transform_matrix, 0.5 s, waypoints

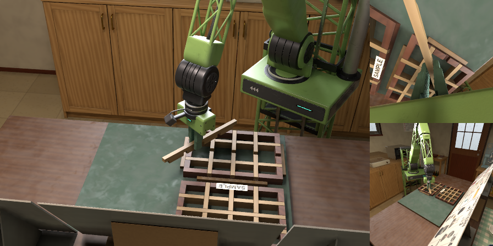R 667 11 76, 0 0 -100, -22 -98 0, 11. Camera 1513 613 954, -64 -48 -60, -61 80 0
matrix: 0.976 -0.219 0.002 0.667 -0.219 -0.976 -0.002 0.011 0.003 0.001 -1.000 0.076; gripper: 0.011

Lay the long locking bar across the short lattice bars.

matrix: 0.702 -0.712 -0.004 0.612 -0.712 -0.702 -0.004 0.052 0.000 0.005 -1.000 0.076; gripper: 0.000
